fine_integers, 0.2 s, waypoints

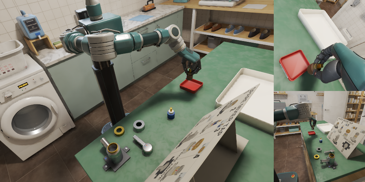R 473 280 138, -1 -1 -100, 77 64 -1, 15, tips 15 31 124, 24 60 125, 5 62 125, -10 43 56, -22 42 51. Camera 955 -288 602, -70 36 -62, 54 84 -12
47321,28002,13772,-13240,-28415,209,1539,1498,3082,12428,2368,6008,12545,548,6235,12493,-997,4308,5552,-2171,4157,5087

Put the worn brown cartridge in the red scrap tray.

46497,32054,12220,-12504,-28782,101,71,1629,4871,11835,2191,5122,12237,538,5358,12122,-1010,4339,5525,-2132,4155,5092
